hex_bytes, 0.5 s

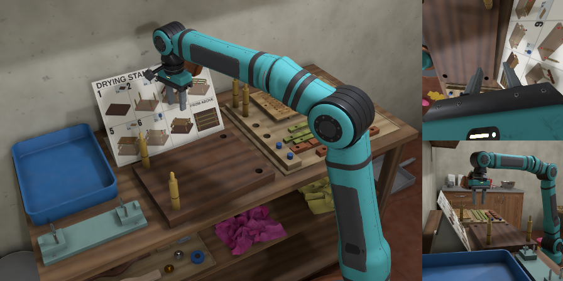R -140 750 1156, -1 100 -1, -74 0 68, 45. Base. Camera 975, -2 62 79, 100 4 0

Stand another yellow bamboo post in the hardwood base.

2147337E780E7F17FE97B800800800
